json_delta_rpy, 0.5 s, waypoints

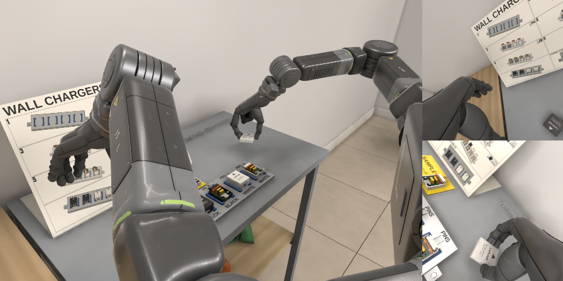R 481 -292 75, -11 5 -99, 99 11 -10, 35, tips 15 20 124, 24 70 126, 6 69 125, -10 42 56, -22 42 51. L 567 238 209, 0 0 -100, -100 0 0, 96, tips 15 12 123, 21 -106 124, 4 -106 125, -13 -107 122, -28 -104 102. Base. Camera 232 551 525, 35 -80 -48, -91 -42 3

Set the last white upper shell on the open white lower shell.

{"right": {"position": {"x": -27.3, "y": 66.7, "z": -0.7}, "rotation": {"roll": 1.6, "pitch": 2.8, "yaw": 46.4}, "grip": 0.21, "thumb": {"thumb_x": 1.0, "thumb_y": 18.2, "thumb_z": -3.6}, "index": {"index_x": -1.1, "index_y": -9.8, "index_z": -2.1}, "middle": {"middle_x": -0.7, "middle_y": -8.7, "middle_z": -2.9}, "ring": {"ring_x": -0.2, "ring_y": 0.2, "ring_z": -0.1}, "little": {"little_x": 0.7, "little_y": -0.9, "little_z": 0.4}}, "left": {"position": {"x": 0.3, "y": 0.7, "z": -0.5}, "rotation": {"roll": -0.1, "pitch": 0.0, "yaw": 0.0}}}
